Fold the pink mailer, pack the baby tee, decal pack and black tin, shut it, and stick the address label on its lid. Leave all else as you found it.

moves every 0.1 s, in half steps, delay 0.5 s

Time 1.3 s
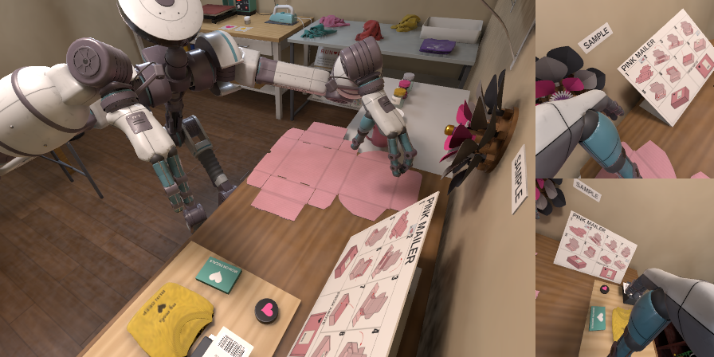C542 R441602363500600500559501419119t521486652i530630654m506630655e321595369 L565623405499600500441499581119t522514652i530370654m506370654e565628523

hold
R500494500 L500494500
R499482502e512504495 L500480500e491504487
R499464502e518500495 L500462500e485500479
R500452500e518488495 L498450499e482488476
R498442499500500500500e520476498 L499442502e484478476
R499442502498500499500e515470498 L499442502e487472481
R500448500e513468500 L500448500499500498500e488470486
R500454500e510466501 L498454499e489470488
R500458500e508466502 L500458500500500500500e488470490
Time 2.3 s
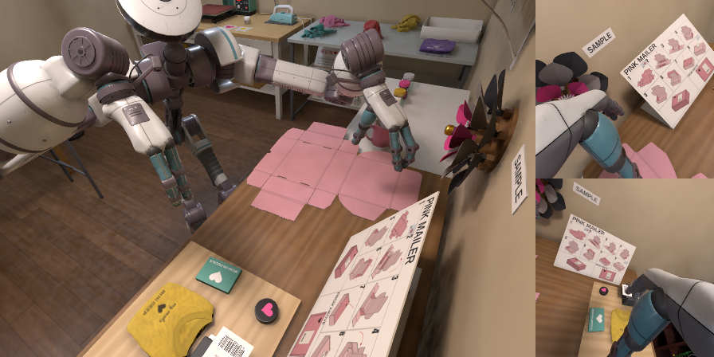C542 R441597363500600500559500419119t521486652i530630654m506630655e323595368 L565618405499600500441500581119t522514652i530370654m506370654e564628521

R500460500e506466502 L502460501e488468490
R500458500e506466502 L501460498e487470488
R500462500e505470504 L498462499e485474487
R501476498502500501500e501474504 L500478500e483482493
R503494497e501488504 L501494498502500501500e485498493
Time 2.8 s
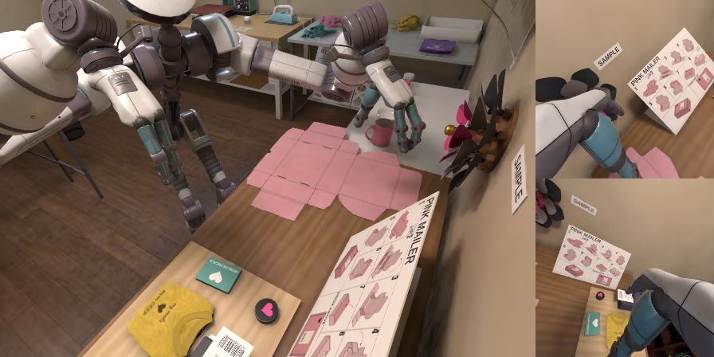C542 R441583363500600500559500419119t521486652i530630654m506630655e327587368 L565604405500600499441501581119t522514652i530370654m506370654e560621516

L501506498e492506493
hold
hold
R499496502
B499500501
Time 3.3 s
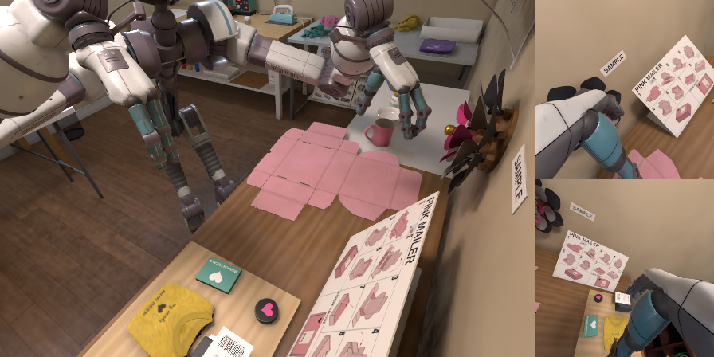C542 R441574363500600500559500419119t521486652i530630654m506630655e328579369 L565596405499600499441500581119t522514652i530370654m506370654e557614514

B495499508
B487498522
B477497539
B468495554
B461494564
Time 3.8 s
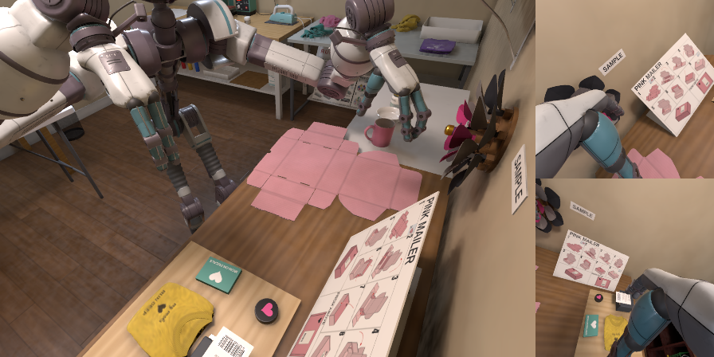C542 R441575363500600501559501419119t521486652i530630654m506630655e328579369 L565596405499600500441499581119t522514652i530370654m506370654e556615513

B457493571
B455492574
B457492573
B460493568
B466494558
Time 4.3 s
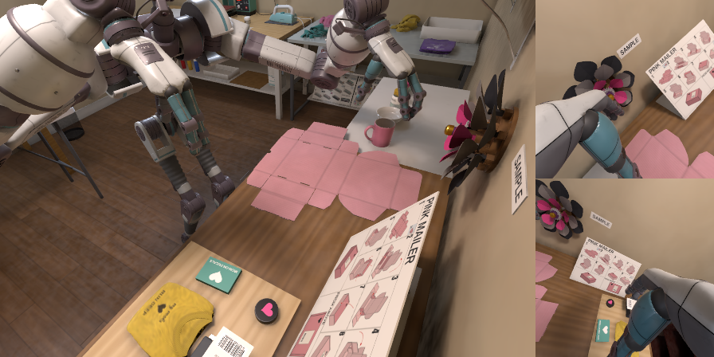C542 R452576374500600501566501425119t521486652i530630654m506630655e338579369 L571597427499600501433499575119t522514652i530370654m506370654e551615534

B473496546
B482497530
B492499514
hold
hold
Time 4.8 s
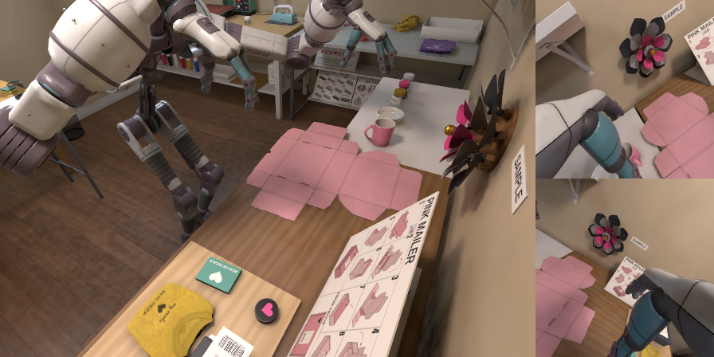C542 R473575412500600500584501446119t521486652i530630654m506630655e364579375 L573596496499600499416500554119t522514652i530370654m506370654e528615589

hold
hold
hold
hold
hold
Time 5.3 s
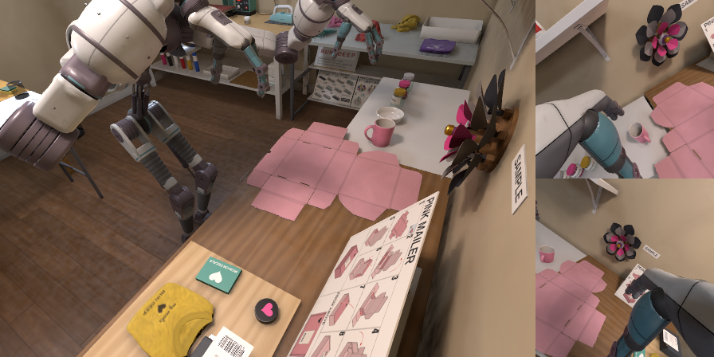C542 R477575422500600500588500453119t521486652i530630654m506630655e373579379 L571596514499600499412500547119t522514652i530370654m506370654e515615607

hold
hold
hold
hold
R501502502
